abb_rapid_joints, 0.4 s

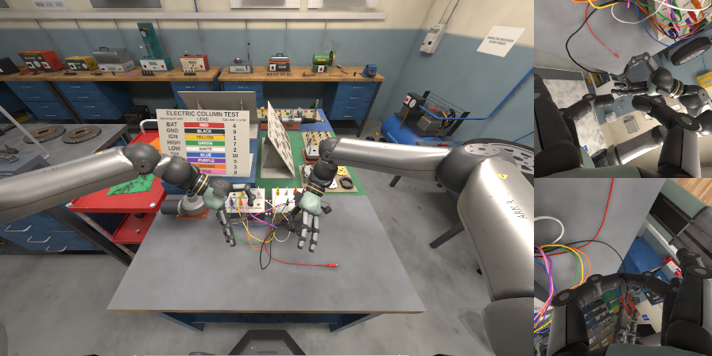R joints 90 31 -108 85 -72 49 -49, 437 -89 146, -59 44 -68, -81 -36 47, 4, tips 0 -13 127, 23 78 145, 0 9 130, -23 78 145. L joints 83 57 -87 116 -45 26 -63, 457 53 240, -11 -78 -61, 79 -44 43, 22, tips 0 21 129, 23 -103 129, 0 -19 131, -23 -101 130. Torso joints 860. Base. Head 0 44. Camera 138 0 690, 72 0 -70, 0 -100 0
T_ROB_R: MoveAbsJ [90.2,30.9,-107.6,84.8,-71.5,49.0,-49.4], vmax, fine, tool0;
T_ROB_R: g_MoveTo 3.9;
T_ROB_R: Set_thumb [0.0,-12.7,127.5];
T_ROB_R: Set_index [23.0,78.2,145.0];
T_ROB_R: Set_middle [0.0,8.9,129.7];
T_ROB_R: Set_ring [-23.0,78.2,144.8];
T_ROB_L: MoveAbsJ [82.7,56.9,-87.4,116.3,-45.1,25.7,-62.7], vmax, fine, tool0;
T_ROB_L: g_MoveTo 22.1;
T_ROB_L: Set_thumb [0.0,20.7,129.1];
T_ROB_L: Set_index [23.0,-102.6,129.2];
T_ROB_L: Set_middle [0.0,-19.1,130.9];
T_ROB_L: Set_ring [-23.0,-101.4,130.3];
Set_torso [860.1];
Set_base [0.0,0.0,0.0];
Set_head [-0.1,44.0];

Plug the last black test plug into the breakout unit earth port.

T_ROB_R: MoveAbsJ [89.1,14.4,-111.9,66.0,-72.0,65.8,-57.4], vmax, fine, tool0;
T_ROB_R: g_MoveTo 0.0;
T_ROB_R: Set_thumb [0.0,1.9,117.2];
T_ROB_R: Set_index [23.0,78.4,145.0];
T_ROB_R: Set_middle [0.0,-16.0,110.6];
T_ROB_R: Set_ring [-23.0,77.9,144.9];
T_ROB_L: MoveAbsJ [78.5,56.0,-88.3,115.7,-40.8,28.2,-72.1], vmax, fine, tool0;
T_ROB_L: g_MoveTo 22.5;
T_ROB_L: Set_thumb [0.0,21.1,129.1];
T_ROB_L: Set_index [23.0,-102.5,129.4];
T_ROB_L: Set_middle [0.0,-19.0,131.0];
T_ROB_L: Set_ring [-23.0,-104.2,127.5];
Set_base [-0.1,0.1,0.0];
Set_head [-0.2,44.0];
